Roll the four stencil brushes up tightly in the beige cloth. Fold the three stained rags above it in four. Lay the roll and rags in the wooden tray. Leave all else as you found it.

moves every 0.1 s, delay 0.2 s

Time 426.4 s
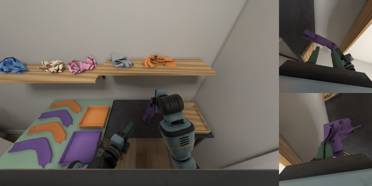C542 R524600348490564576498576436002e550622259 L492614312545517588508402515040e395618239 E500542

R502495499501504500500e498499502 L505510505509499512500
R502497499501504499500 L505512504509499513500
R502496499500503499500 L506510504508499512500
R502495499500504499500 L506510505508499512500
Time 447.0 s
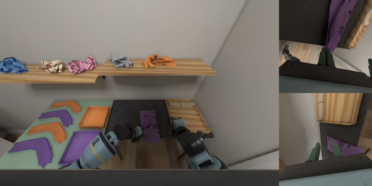C542 R551629328500557582521580444035e588627222 L513663319569571517569429516003e421624254 E500542

hold
R499501500500498499500
R498502501500496497500
R497503502501495496500e499500498
R496504502501494495500e495501495
R496505501501493493500e496501495
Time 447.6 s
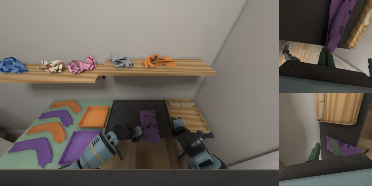C542 R550629329499557582524580445035e589626223 L513663319569571517569429516003e421624254 E500542

R496506502502492492500e498500495
R495508502502491492500e498501495
R494507502503489491500e498501494
R494508501504488489500e497501493
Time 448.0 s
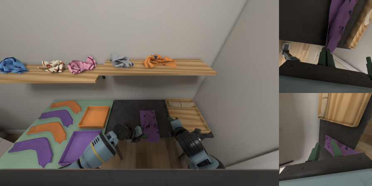C542 R548632330495555583540577451035e587627221 L513663319569571517569429516003e421624254 E500542

R493507502504488488500e497500493
R493509502504488487500e496500493
R493510501505487487500e496500492
R493512500506486486500e496501491
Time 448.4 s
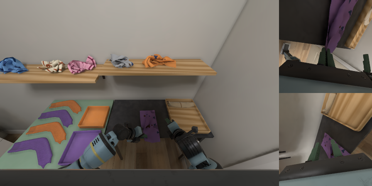C542 R546635330490553584558572462035e586627218 L513663319569571517569429516003e421624254 E500542

R493510500507486485500e496501491
R493510500508486484500e495500491
R493510499508486483500e495499491
R494511498509486482500e495499491
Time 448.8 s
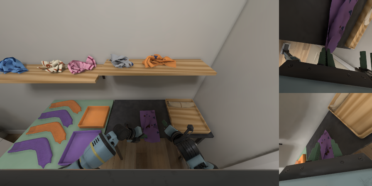C542 R542639331484548586578560482035e584627214 L513663319569571517569429516003e421624254 E500542

R494512497510487482500e495500490
R495512497511487481500e495500490
R495511496511488481500e494499490
R496510495512489481500e494499490
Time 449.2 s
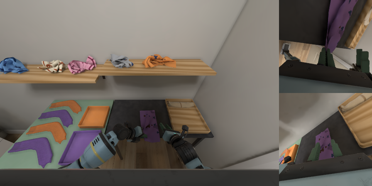C542 R540644330477541588592538506035e582627211 L513663319569571517569429516003e421624254 E500542

R497511494512489480500e494499489
R499511493512490479500e494499489
R500508493513492479500e494498490
R500510492513493479500e494498489
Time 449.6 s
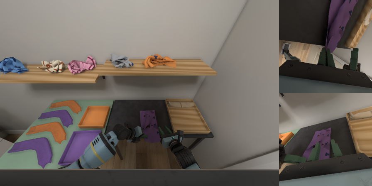C542 R538650328472532590596502529035e579627205 L513663319569571517569429516003e421624254 E500542

R500509491514493479500e494498490
R501510490513495479500e494498489
R503508490513496479500e494498490
R503508489513497479500
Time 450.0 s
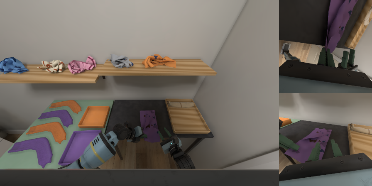C542 R537653325471524593588470536035e577626201 L513663319569571517569429516003e421624254 E500542

R505508489513498479500
R505508488512499479500e496497491
R505507487511500480500e497497491
R506506488510501481500e495498493
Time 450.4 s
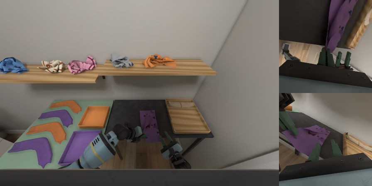C542 R539657320473514595572437530035e574625197 L513663319569571517569429516003e421624254 E500542

R506506488510501481500e495498492
R506505488509501481500e495497492
R506505487508502482500e495497492
R506504488508503484500e496497493
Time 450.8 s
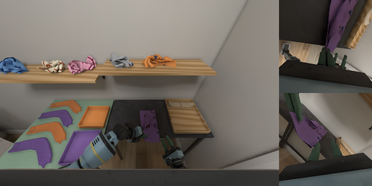C542 R541659315476507597550415518035e573624193 L513663319569571517569429516003e421624254 E500542

R506505489507503485500e496498494
R505503490506503486500e496498495
R505503490505503488500e497498495
R505502491505503489500e498498496
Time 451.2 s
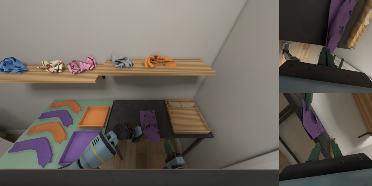C542 R544662310481501598527404506035e571623191 L513663319569571517569429516003e421624254 E500542

R504503492504502490500
R503501493503502492500
R503502494502502493500
R502501495502501495500e500499498
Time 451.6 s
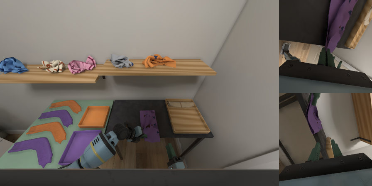C542 R546663306484497599510401498035e570622189 L513663319569571517569429516003e421624254 E500542

R502501497502501496500e503500500
hold
R500500500
hold
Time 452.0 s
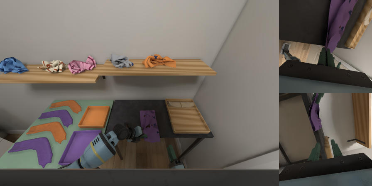C542 R547663304486495599501400495035e569622188 L513663319569571517569429516003e421624254 E500542

hold
R496502501
R492505504
R487508506
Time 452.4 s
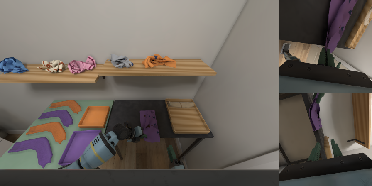C542 R546664304486495599501400495035e569622188 L513663319569571517569429516003e421624254 E500542

R484510508
R482511509
R483511508
R486509506
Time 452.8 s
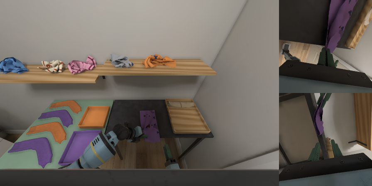C542 R541667307486494599501400495035e565623191 L513663319569571517569429516003e421624254 E500542

R490506505
R495503503
hold
R500500500
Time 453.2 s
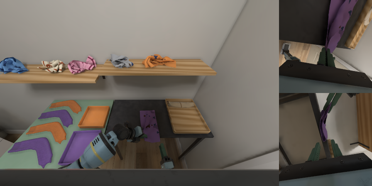C542 R535670309486494599501400495035e560625196 L513663319569571517569429516003e421624254 E500542

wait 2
R498500502
R495500504
R493500507
R492500508
R493499510
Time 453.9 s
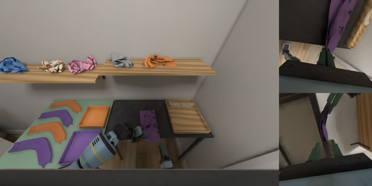C542 R534670310486494599501400495035e559626197 L513663319569571517569429516003e421624254 E500542

R495499512
R497499514
R498500513
R499499511
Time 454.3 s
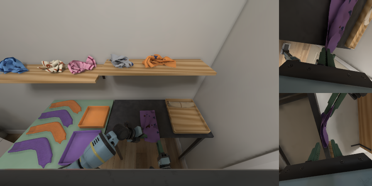C542 R531670315486494599501400495035e557627201 L513663319569571517569429516003e421624254 E500542

R499500507
R499500504
hold
hold
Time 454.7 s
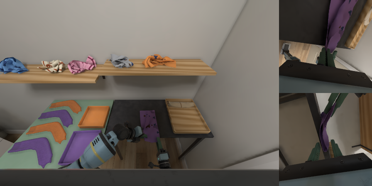C542 R531670319486494599501400495035e556628204 L513663319569571517569429516003e421624254 E500542

hold
R500500500500500500495
hold
R500500500500500500495
hold
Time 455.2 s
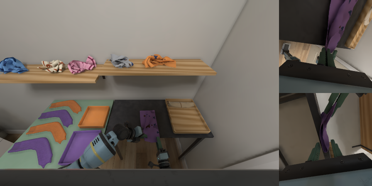C542 R531670320486495599501400495032e556628205 L513663319569571517569429516003e421624254 E500542

R500500500500500500495
hold
R500500500500500500495
hold
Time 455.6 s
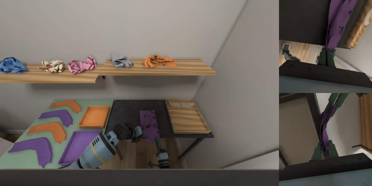C542 R531670320486495599501400495022e556628205 L513663319569571517569429516003e421624254 E500542

R500500500500500500495
hold
R500500500500500500497
hold
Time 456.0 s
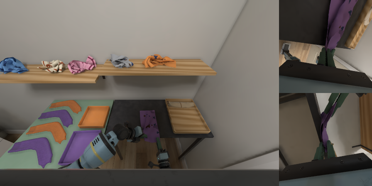C542 R531670320486495599501400495012e556628205 L513663319569571517569429516003e421624254 E500542

R500500500500500500497
hold
hold
hold
